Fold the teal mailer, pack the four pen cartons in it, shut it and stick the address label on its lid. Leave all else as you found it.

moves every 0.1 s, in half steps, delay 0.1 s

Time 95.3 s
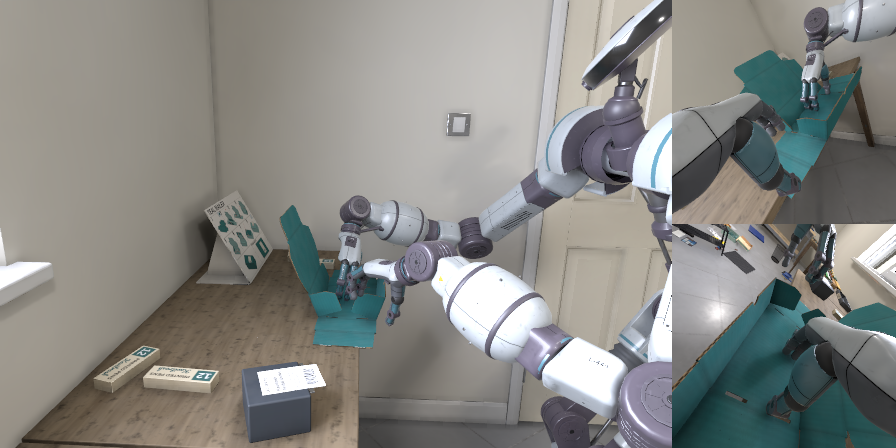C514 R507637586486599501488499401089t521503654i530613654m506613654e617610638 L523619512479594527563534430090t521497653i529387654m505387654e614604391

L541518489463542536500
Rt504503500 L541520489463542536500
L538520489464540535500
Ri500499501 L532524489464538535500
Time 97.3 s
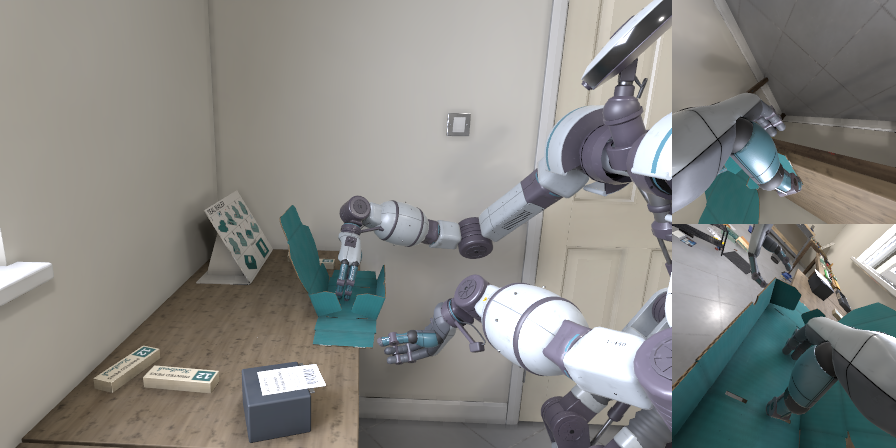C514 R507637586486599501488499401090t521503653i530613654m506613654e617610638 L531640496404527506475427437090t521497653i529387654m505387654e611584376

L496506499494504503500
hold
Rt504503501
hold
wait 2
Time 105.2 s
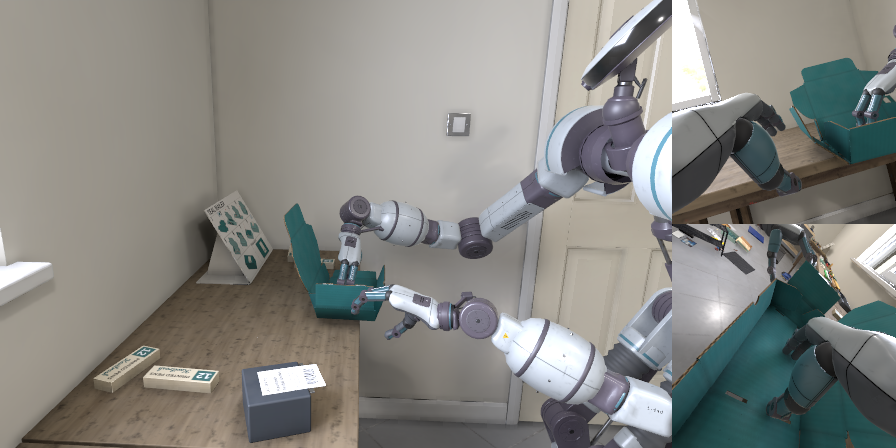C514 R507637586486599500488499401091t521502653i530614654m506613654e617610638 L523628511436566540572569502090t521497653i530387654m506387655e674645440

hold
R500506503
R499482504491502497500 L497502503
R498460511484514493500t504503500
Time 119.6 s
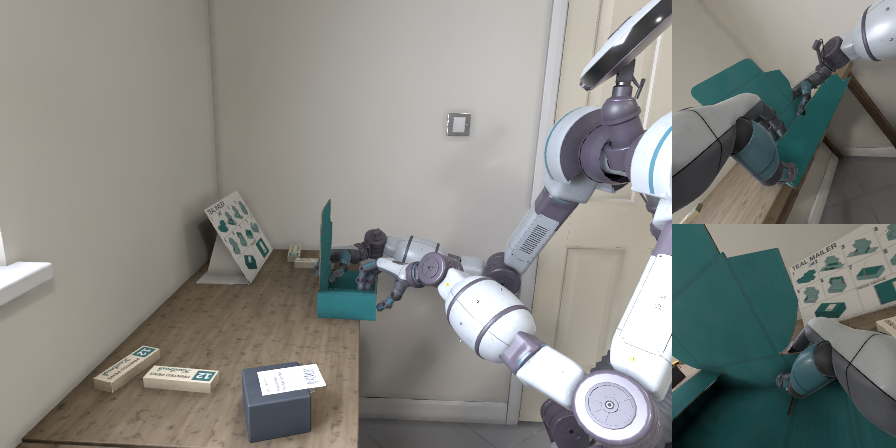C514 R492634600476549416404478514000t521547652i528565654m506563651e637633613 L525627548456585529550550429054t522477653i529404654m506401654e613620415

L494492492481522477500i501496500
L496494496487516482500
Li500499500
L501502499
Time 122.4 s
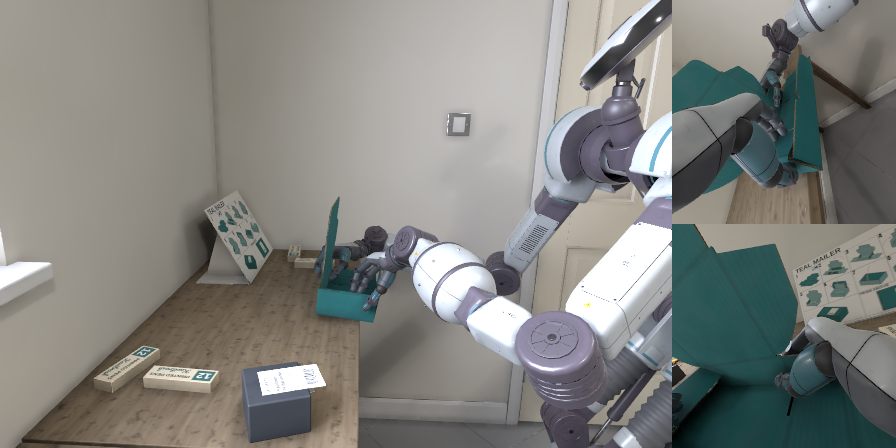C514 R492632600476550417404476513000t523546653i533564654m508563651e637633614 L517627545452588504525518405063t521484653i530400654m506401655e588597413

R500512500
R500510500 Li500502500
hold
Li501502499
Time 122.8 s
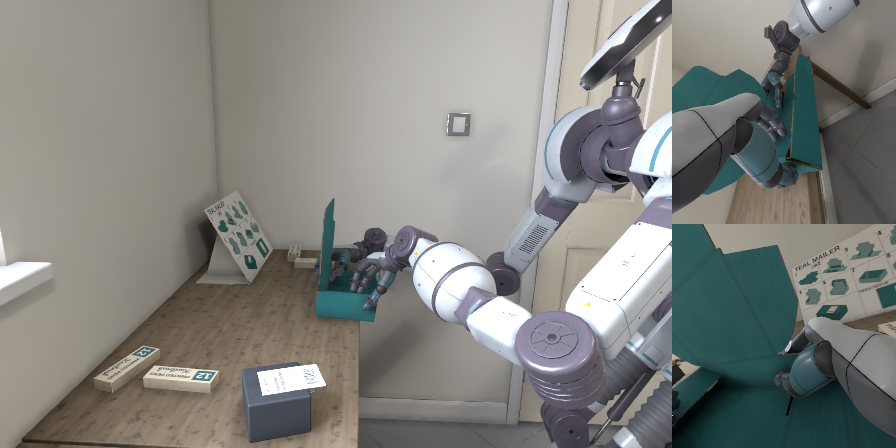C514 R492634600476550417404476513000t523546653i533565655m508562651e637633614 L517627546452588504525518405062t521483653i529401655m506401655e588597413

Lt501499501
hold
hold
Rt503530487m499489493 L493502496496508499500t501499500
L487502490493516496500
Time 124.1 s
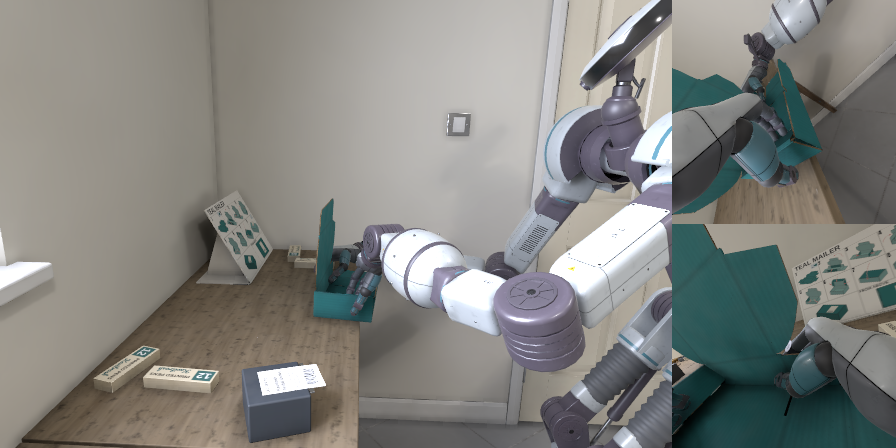C514 R492634600476551417404476513000t524546653i533565655m507562651e637633614 L511630542463593504498504400061t522483653i530401654m506401655e577580412

L483520515493512490500
L488518516494510492500i499501500
L492512512
hold
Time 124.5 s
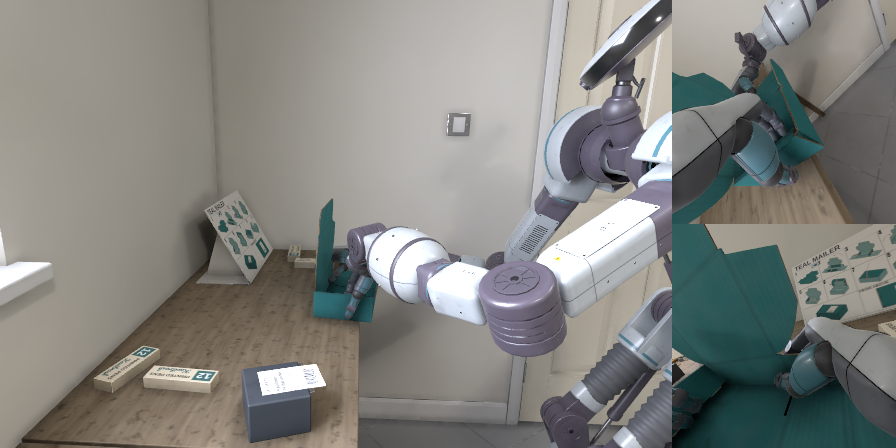C514 R492634600476551417404476513000t524546653i533565655m507562651e637633614 L509633545470595503489500401061t522483653i530401654m506401655e573578418

Li500501500
Li500500501
hold
Lt500497500i501500500
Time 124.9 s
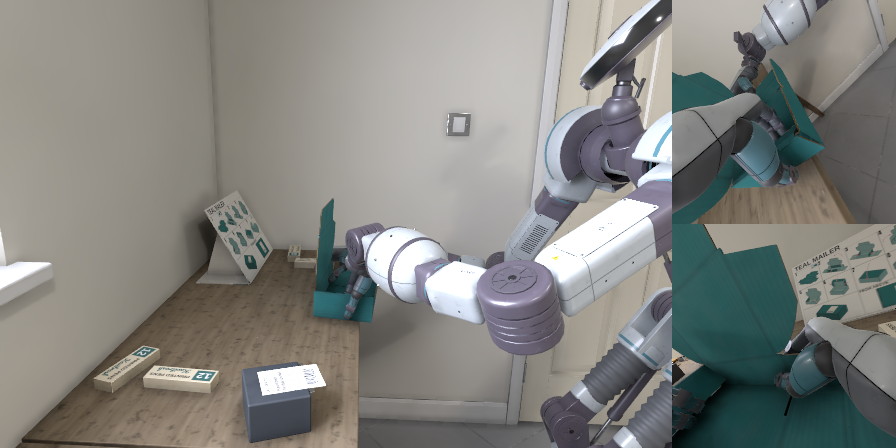C514 R492634600476550417404476513000t524546653i533565655m507562651e637633614 L509634545470595503489500401062t522483653i529401655m506400655e572578420

L498500496t500493500
Rt501530487i496479489 L500500494t500490500
L498502493t500489500
L498502493t500489500i500501500
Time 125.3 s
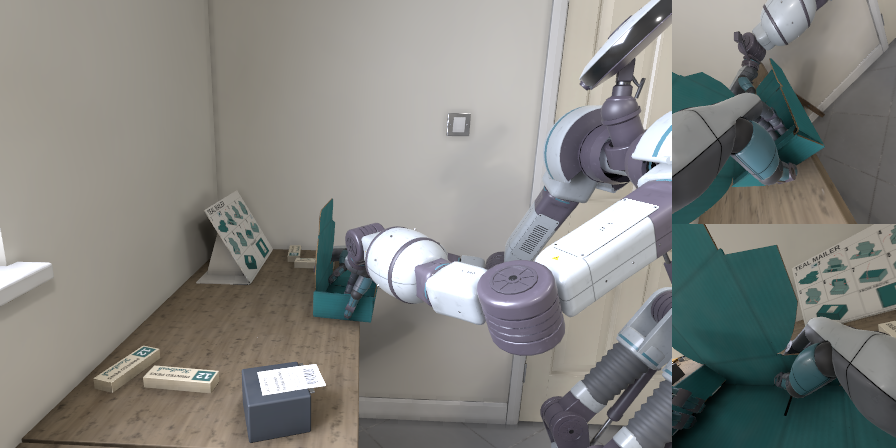C514 R492634600476550417404476513000t523546653i529564654m507562650e637633614 L508634544469595503489500401055t522475654i530399655m506399655e573578419

Ri500477489 L498500493t500497499i500505500m500504499
L501498493t501486496i500515498m500509498
L501498493t502474492i500525496m500513497
L500500492t503471491i499525495m500512497
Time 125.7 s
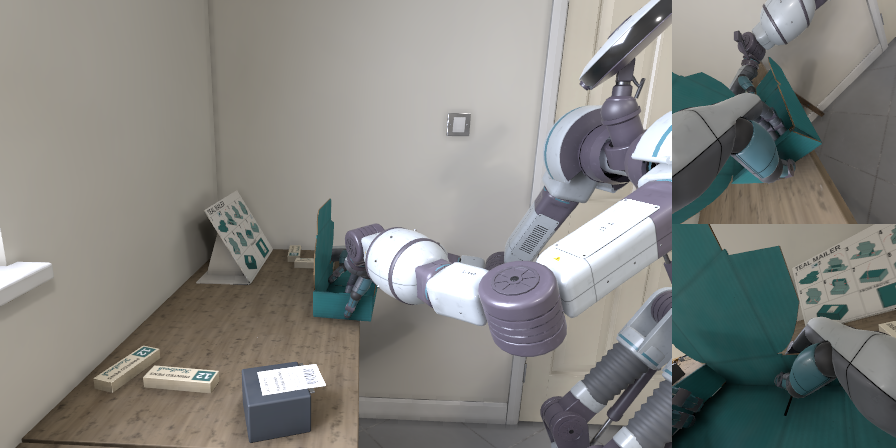C514 R492634600476550417404476513000t523546653i529565654m507562650e637633614 L508634543469595503489500401044t522468652i530404654m506404654e573578418

L500500494t502472491i499520496m500511498
R501502496 L500500500t501477492i500515497m500509499
L500502500i500516496m500507499
L501504499t501477492i500519495m500507499
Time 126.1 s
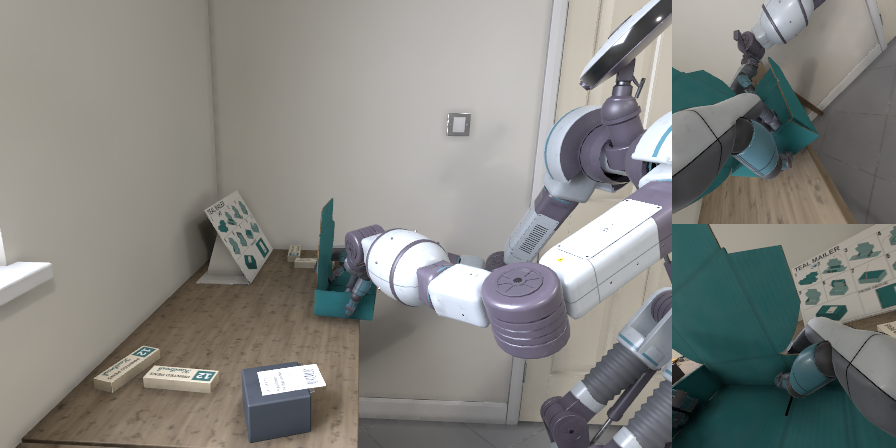C514 R492634601476550417404476513000t523547652i529565654m507562651e637633614 L508634541469595503489500401020t523457650i530416653m506417652e574578417

L500504497t501475491i500519495m500507499
Lt501475491i500519495m500508499
L500498500t501475491i500518495m500507499
L500496503t501476490i499516495m500507498
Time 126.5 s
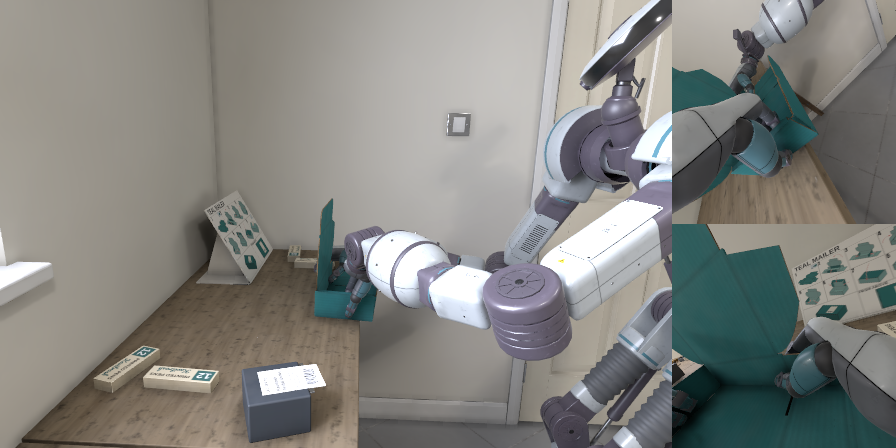C514 R492634601476551417404476513000t523547652i529565654m507562651e637633614 L508635541469595503489500401010t523452650i530423652m506422652e574578416

L502492504t501477491i499514496m500506499
L500492506
L500492506t501477491i500514496m500506499
L499492504t501476490i500515495m501507498
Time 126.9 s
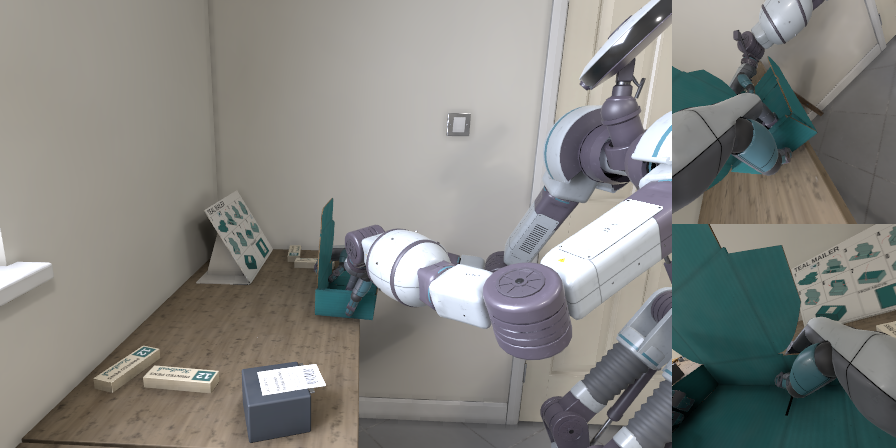C514 R492634601476551417404476513000t523547652i529565654m507562651e637633614 L508634540470595503489500401004t523450650i529426652m506425652e574578416

L500490506t501475490i500516494m501508497
hold
L500492506
L499496504t500475489
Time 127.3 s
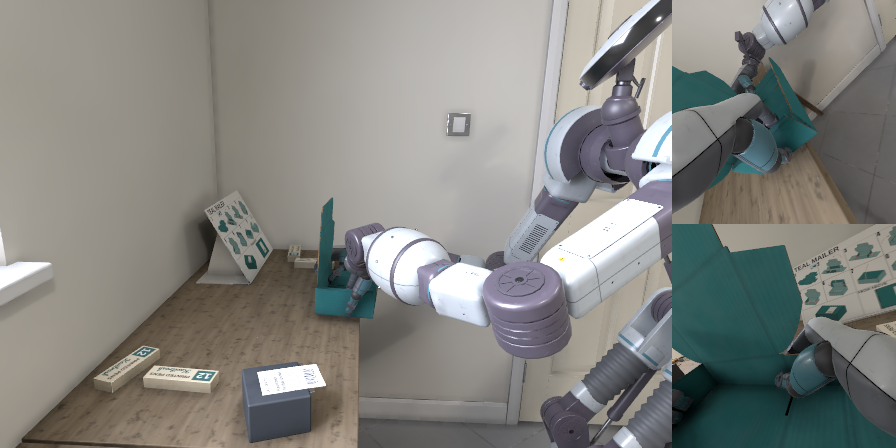C514 R492634601476550417404476513000t523547652i529565654m507562651e637633614 L508633540470595503489499401003t523450651i529426653m506425652e574577416

R498502493t501529488m500490494 L499500504
R496502493 L499504504
R494502495 L499506504
hold
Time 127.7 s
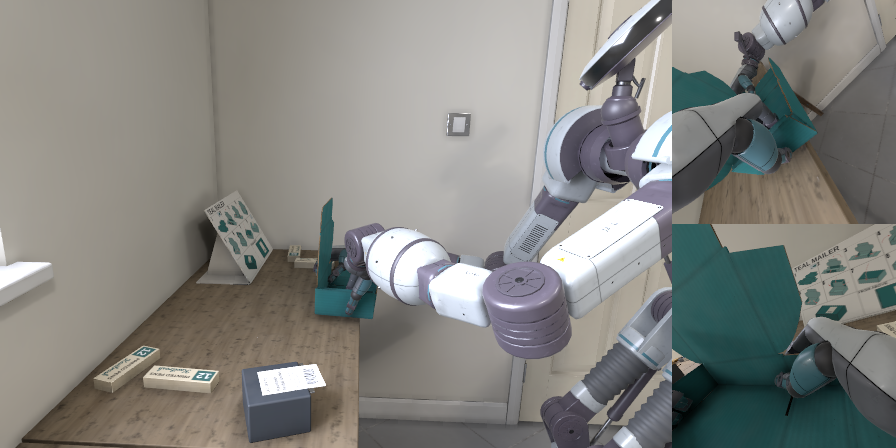C514 R491634601476550417404476513000t523546653i529564654m508562651e636632614 L508633540470595503489499401003t523450651i529426653m506425652e574577416

R497500494 L502502504m500509496
hold
hold
R501502496
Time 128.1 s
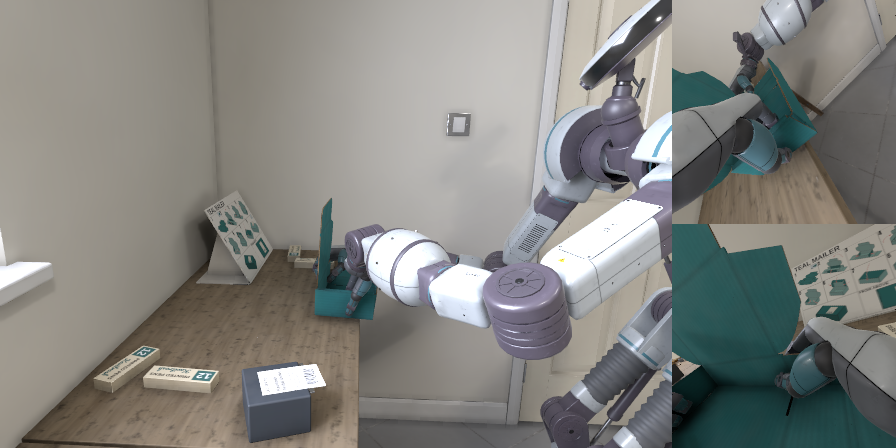C514 R490634601476550417404476513000t523546653i529564654m508562651e635632614 L508634540470595503489500401003t523450651i529426653m506425652e574578416

Lt499481493i500512496m500507497
Lt500494498i500504499m500502499
Lt500501500i500499500m500499500
hold
Li500499500m500499500
Lt500499499i500499500m500499500
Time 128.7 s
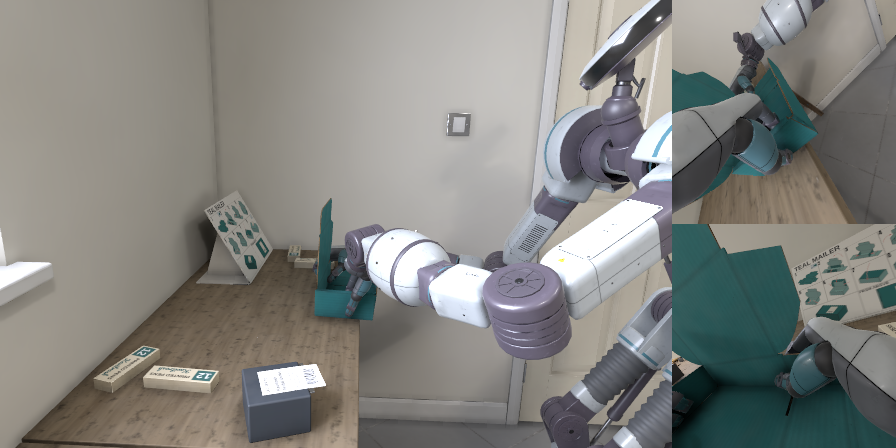C514 R491634601476550417404476513000t523546653i529564654m508562651e636632614 L508634541469595503489500401009t523453652i529425653m506424653e574578416

Lt500501499i500497500m500497500
Lt499507500i500494501m500495501
Lt498511501i500494501m500495501
Lt498512501m500497501
Lt499507501m500499501
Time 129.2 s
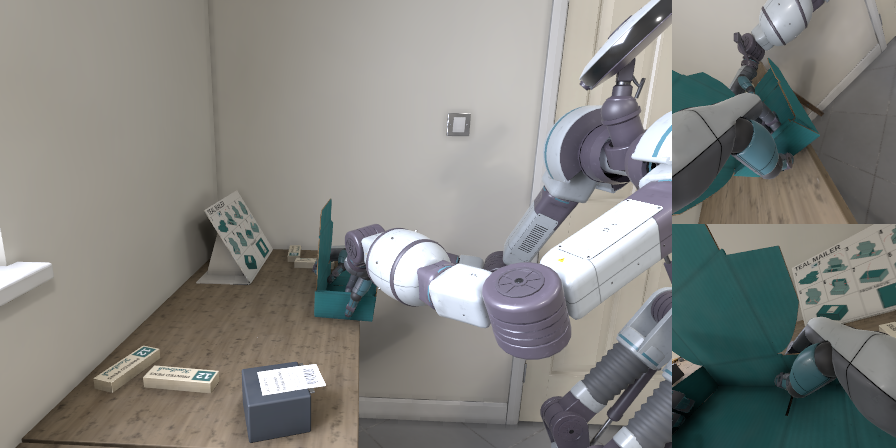C514 R491634600476551417404476513000t523546653i529564654m508562651e636632614 L508633541469595503489500401022t522462652i529419654m506419653e574578416

Lt499502501i500500501
Lm500500501
L500502500
L500504500
L500506500
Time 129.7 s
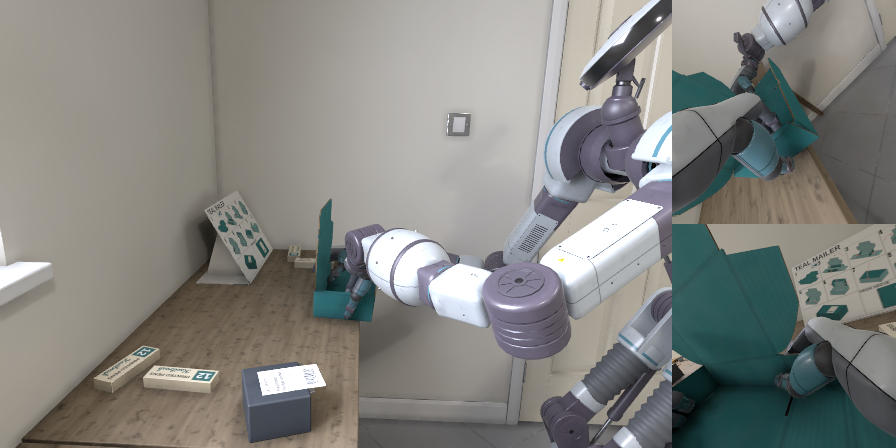C514 R491634600476551417404476513000t523546653i529564654m508562650e636632614 L508634541469595503489500401027t521466653i529418655m506419655e574578416

L500506500
hold
hold
hold
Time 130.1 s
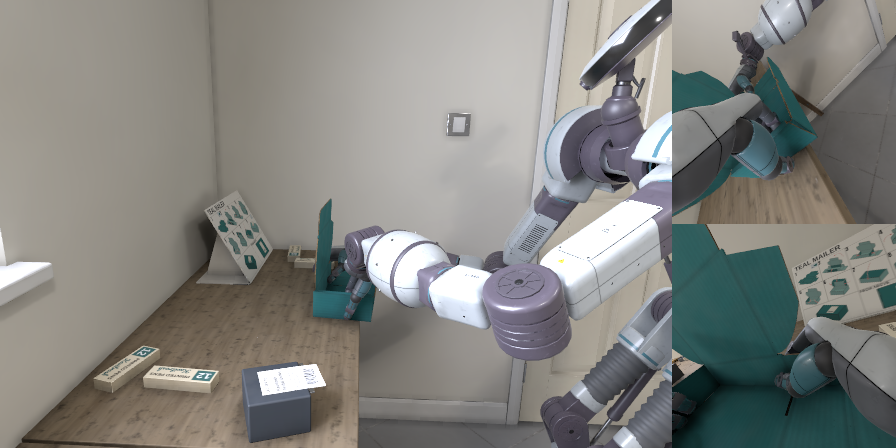C514 R491634600476551417404476513000t523546653i529564654m508562650e636633614 L508635541469595503489500401027t521466653i529418655m506419655e574578417

Lt500496500i501505500m500504500
Lt500495500i501507500m500505500
Lt500495500i500507500m500506500
Lt500495500i500506500m500506500
Lt500495500m500505500
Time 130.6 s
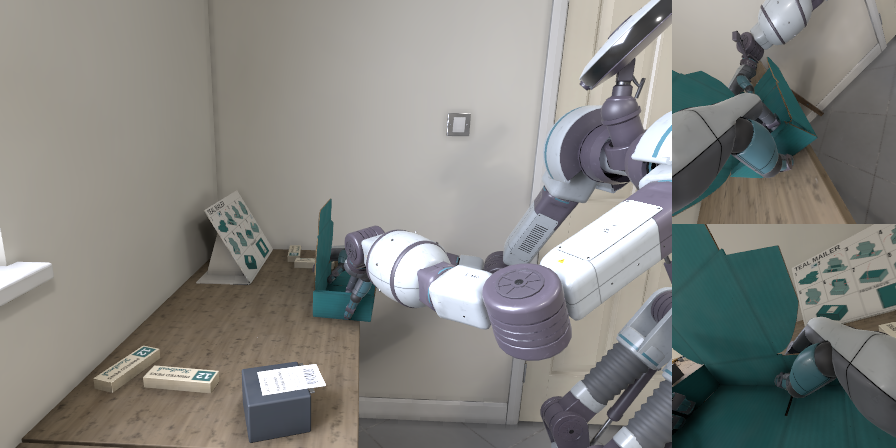C514 R491634600476551417404476513000t523546653i529564654m508562650e636633614 L508635541469595503489500401014t521460653i530426655m506425655e574578417

Rt500529487i499478489m499489493 Lt500495500
Lt500494498i500506498m500502499
Ri499479490m499490494 Lt500498500i500500499
Ri497481491m501492495 Lt500498500
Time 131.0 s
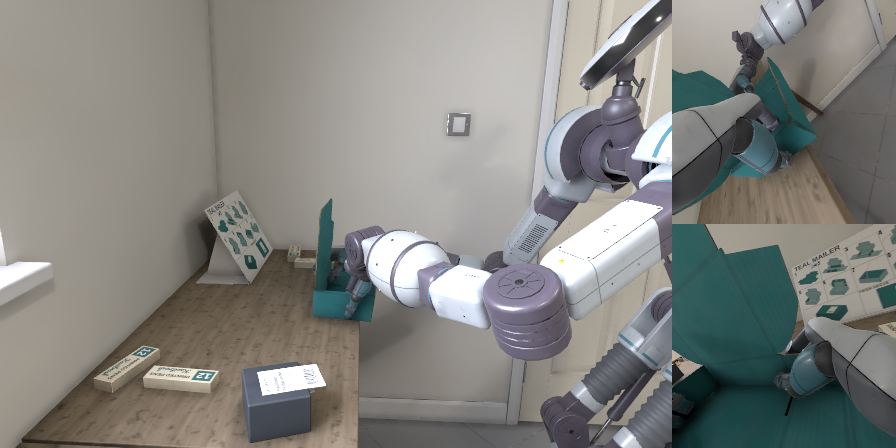C514 R491634600476551417404476513000t523546653i531564654m505561650e636632614 L508635541469595503489500401008t522457653i530429654m506428654e574578417

hold
Rm502493496
Rt495531487i491488495m500492495 L499496501t499497499
L499496501t499496499
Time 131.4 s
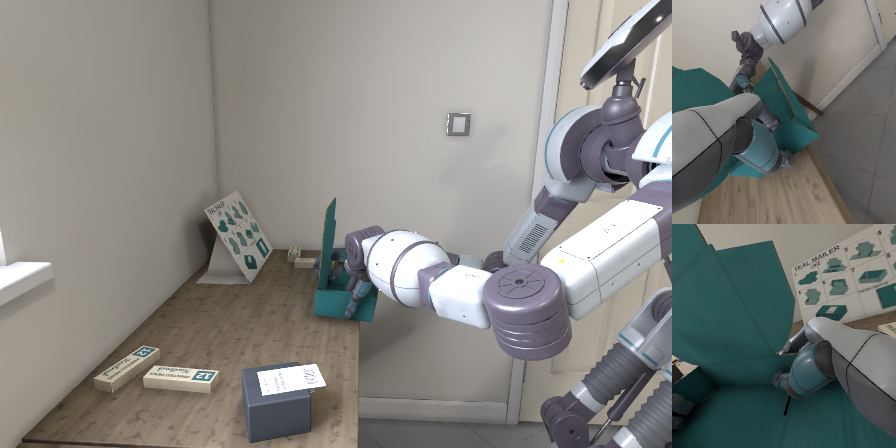C514 R491634601476551417404477513000t527545653i538563654m507561650e636632614 L508634541469595503489500401009t522458654i530428654m506429654e574578416

Ri492486494 L499494501
Rt498528488i497478490 L500494500t499496499m500500501
Ri499476488 L500492500
L500494500
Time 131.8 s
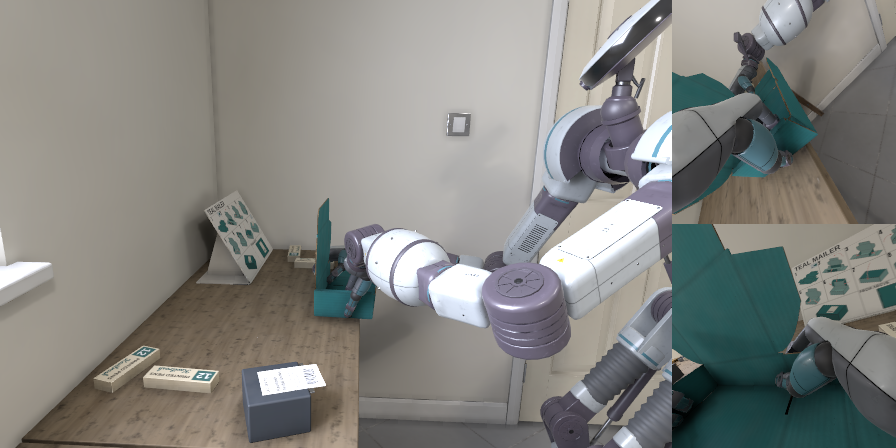C514 R491634600476550417404476513000t523547652i529565655m506562650e636633614 L508633541469595503489500401008t521456654i530428654m506428655e574578417

L500494500e496490499
L500494500i500501500m500501499
L500494500
Lt500496498
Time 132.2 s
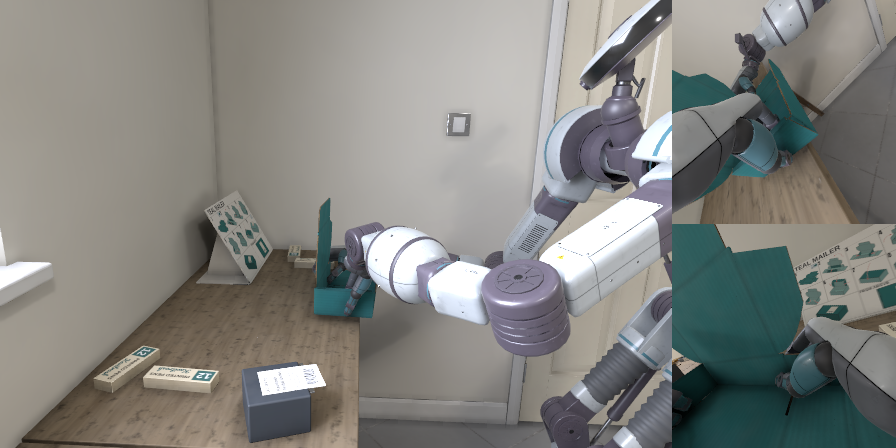C514 R491634600476550417404476513000t522547652i529565654m506562650e636632614 L508632541469595503489500401008t521456654i530428654m506428655e573576416

L500502500
L500506500i499501500
L500508500i499502500
L500506500t500497499
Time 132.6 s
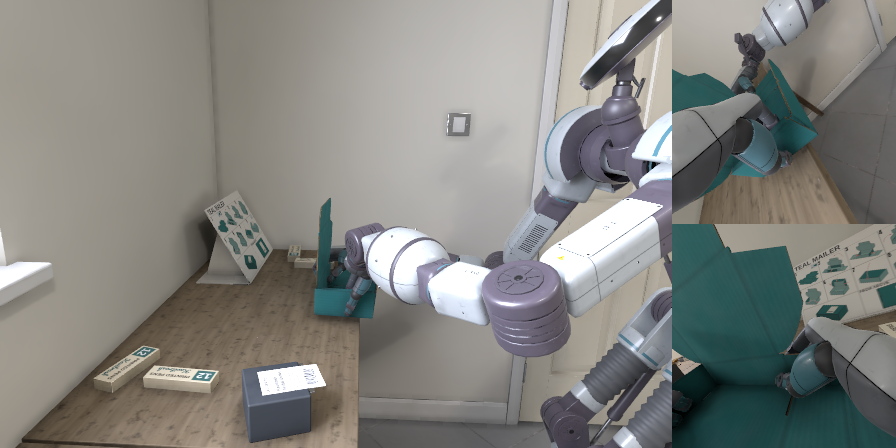C514 R491634600476550417404476513000t522547652i529565654m506562650e636632614 L508633541470595503489500401008t521456653i529428655m506428655e573577416

Li500502500m500502499
hold
hold
Lt500496500
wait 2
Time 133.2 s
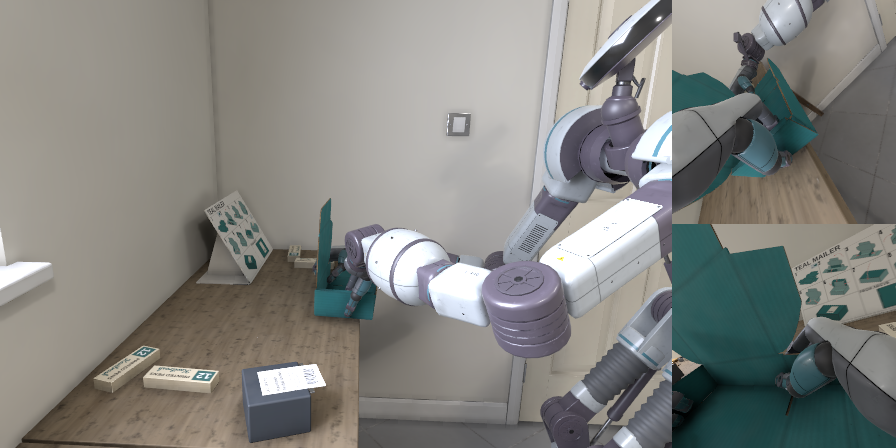C514 R491634600476550417404476513000t522547653i529565654m506562650e636632614 L508634541470595503489500401007t521456653i529428655m506428654e574577416

L500498500i501501499
Rt498528488i500477489m501491495
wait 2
Rt499515495i500488495m500495498 Lt500500499i500498500m500498500
Rt499500500i499500500m499500500 L500500500t500505499i500494500m500494500
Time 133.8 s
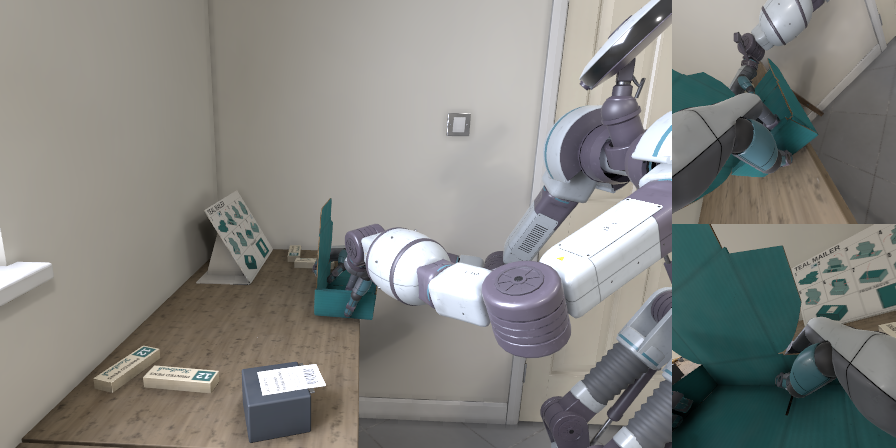C514 R491634600476550417404476513000t522547653i530565654m507562650e636632614 L508633541469595503489500401007t521456654i530428655m506428654e574577416

Rt500499500i499501500 Lt501510499i499489500m500489500
Rm500501500 Lt501512499i499490500m500490500
Rt500500499i500500499 Lt500508500m500494500
Rt500500499i500501499m500502499 Li500498500
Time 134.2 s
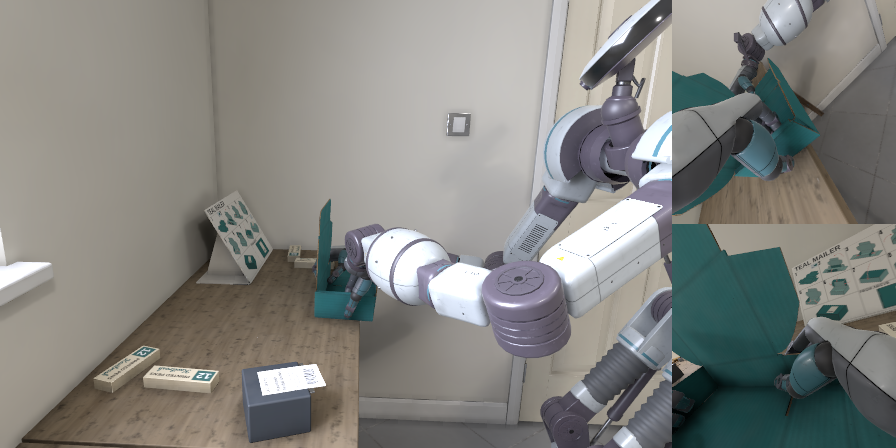C514 R491634600476551417404476513001t522544653i529567655m506564651e636632614 L508633541469595503489500401029t522467652i530417654m506417654e574577416

Rt500496500i500505500m500506500
Rt499491500i500513500m500512502 Lt500500501
Rt499488500i500515500m500515503
Rt499488500i501514500m500516503
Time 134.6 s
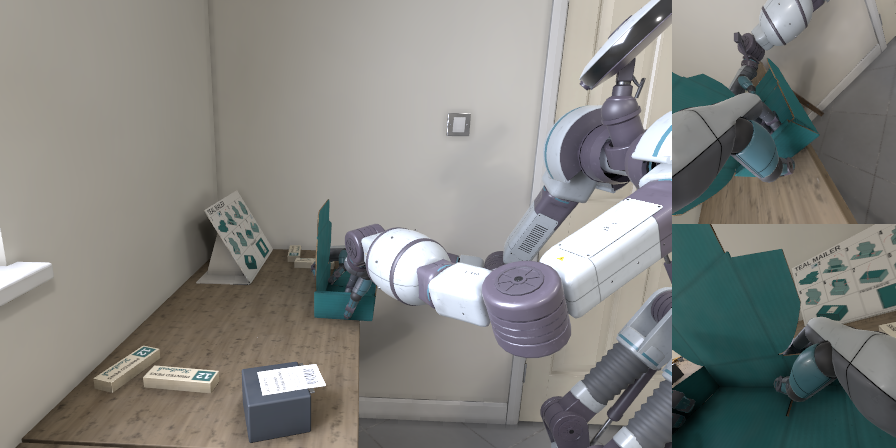C514 R491634600476551417404476513014t522539653i529575654m506572652e636632614 L508633541469595503489500401031t521468653i530417654m506417654e574577416

Rt500490501i501511501m500513502
Rt500495501
Ri500503500
hold
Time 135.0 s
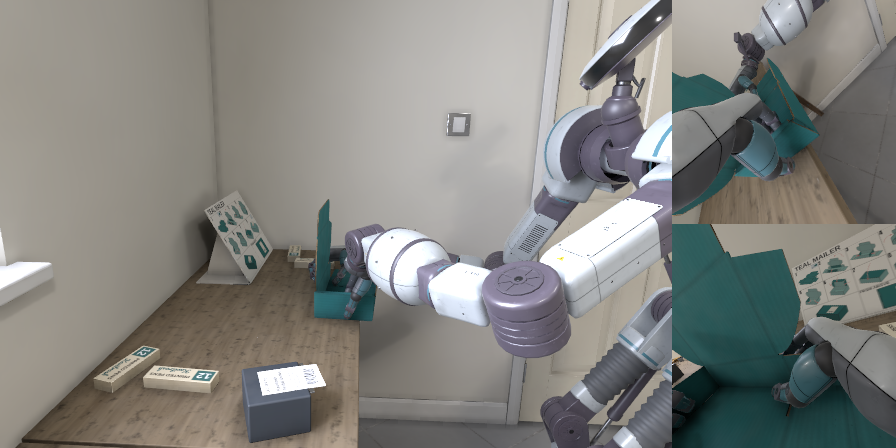C514 R491634600476551417404476513040t521528654i530588655m506587654e636632614 L508633541469595503489500401031t521468653i530417654m506417654e574577416

Rm500501500
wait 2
L500502500
L496496502
L487488507500502500500
L483472509500502494500
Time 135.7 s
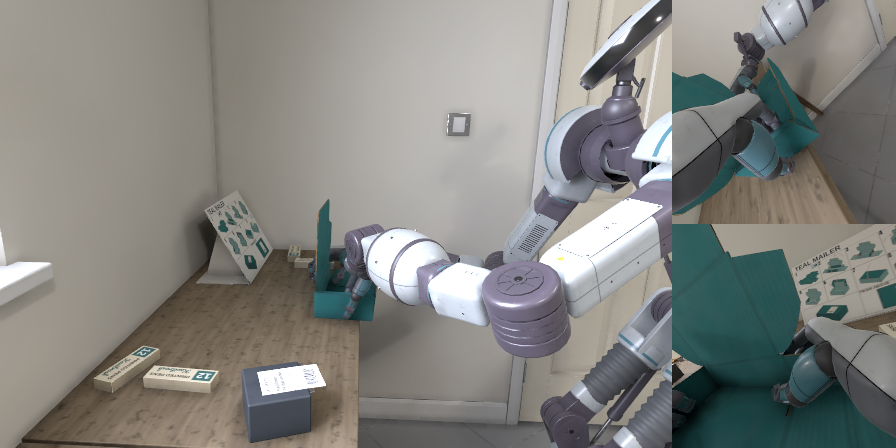C514 R491634600476551417404476513040t521528654i530588654m506588654e636633614 L508633541469595503489500401031t521468653i530417655m506417654e573577416

L486458506498502484500
L489446503498500479500
L490440502496500477500
L491442497496500477500
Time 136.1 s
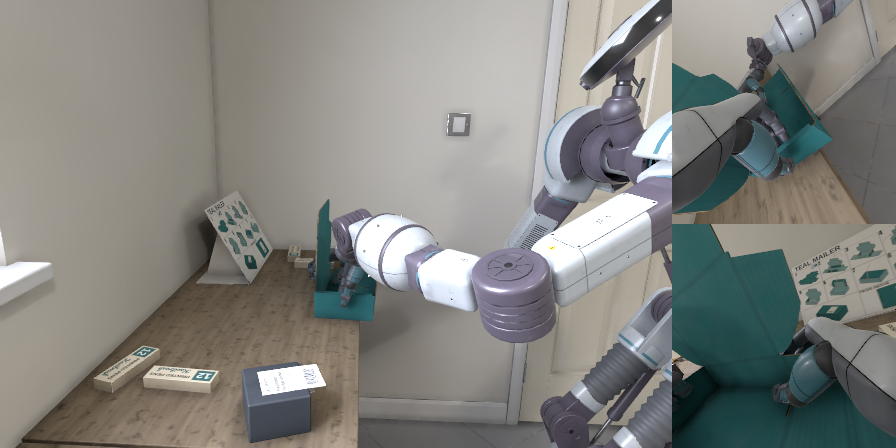C514 R491634600476551417404476513040t521528654i530588654m506588654e636632614 L505624542479598503488500401031t521468653i530417654m506417654e570573420

L490446490496500477500e478464518
L491462480498500482500
L491482472
L495506473
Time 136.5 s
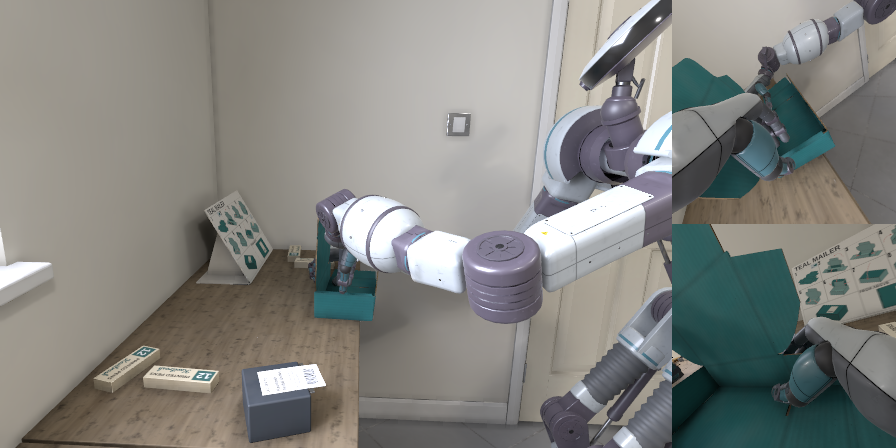C514 R491634600476551417404476513040t521528654i530588654m506588654e636633614 L504615540493600501488500401031t521468653i530417655m506417654e566567423

L498516484
L501520496
L500518500
L500516500
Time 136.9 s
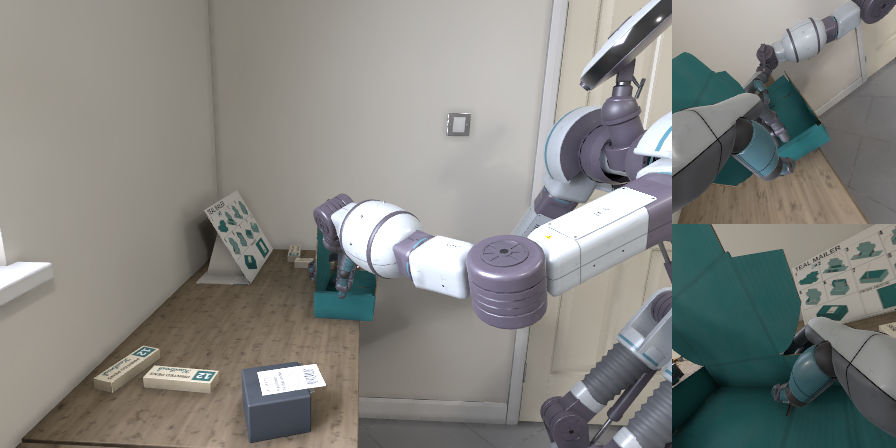C514 R491634600476551417404476513040t521528654i530588654m506588654e636633614 L504618537493600501488500401031t521468653i530417655m506417654e567568422

L500516500
L500516500
L499520499
L500524497
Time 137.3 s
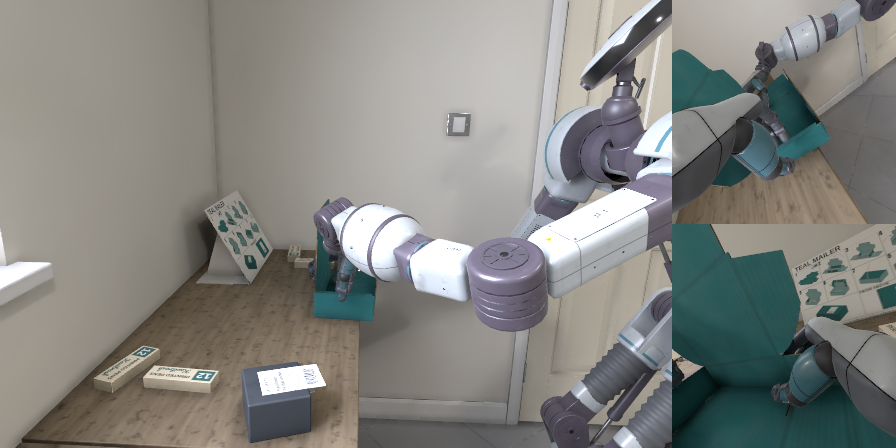C514 R491634600476551417404476513040t521528654i530588654m506588654e636633614 L504620537493600502488501401030t521468653i530416654m506417654e567569422

L500526497
L499516499
L500506500
hold
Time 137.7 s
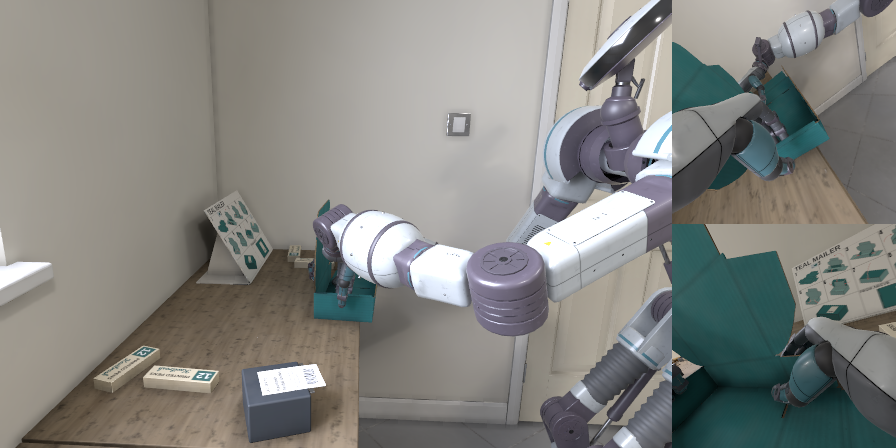C514 R490634600476551417404476513040t521528654i530588654m506588654e636633614 L504624537493600501488500401031t521468653i530416654m506417654e568571422

L500500500
hold
hold
hold
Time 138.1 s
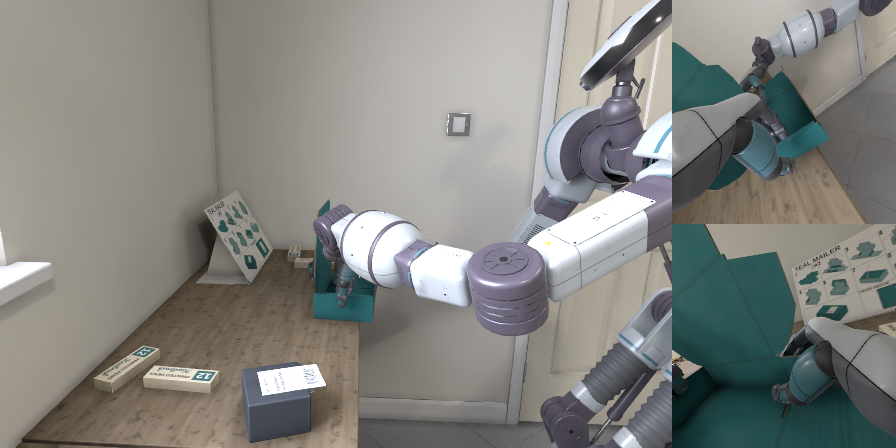C514 R491634600476551417404476513040t521528654i530588654m506588654e636633614 L504624537493600501488500401031t521468653i530417654m506417654e568571422

L500486500
L499474501e493480499
L499464499500502500500
L500468494
L500480486
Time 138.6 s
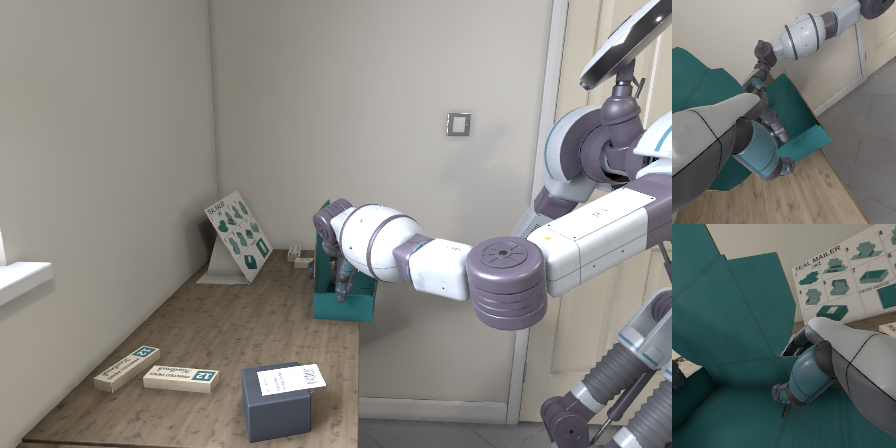C514 R491634600476551417404476513040t521528654i530588654m506588654e636632614 L503619537493600501487500401031t521468653i530417654m506417654e567568422

L497490480
L498498484
hold
hold
